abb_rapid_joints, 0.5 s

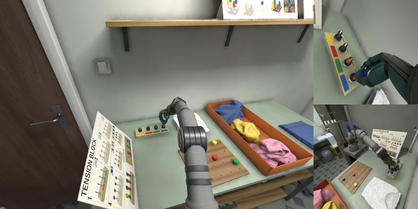R joints 15 53 -2 54 33 47 -57, 666 -92 893, 0 0 -100, 92 40 0, 21, tips 13 22 104, 20 55 105, 5 55 105. Torso joints 491. Base. Camera 25 134 1483, 80 -22 -56, -27 -96 0
MoveAbsJ [14.8,53.3,-2.1,54.2,33.5,47.5,-56.9], vmax, fine, tool0;
g_MoveTo 20.7;
Set_thumb [12.5,21.6,104.3];
Set_index [20.5,54.7,105.1];
Set_middle [4.8,55.1,105.2];
Set_torso [491.2];
Set_base [0.0,0.0,0.0];

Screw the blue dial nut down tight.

MoveAbsJ [-19.8,55.5,-44.8,63.9,20.9,39.6,26.9], vmax, fine, tool0;
g_MoveTo 5.5;
Set_thumb [14.4,38.2,99.7];
Set_index [19.4,48.4,103.5];
Set_middle [4.5,47.9,102.8];
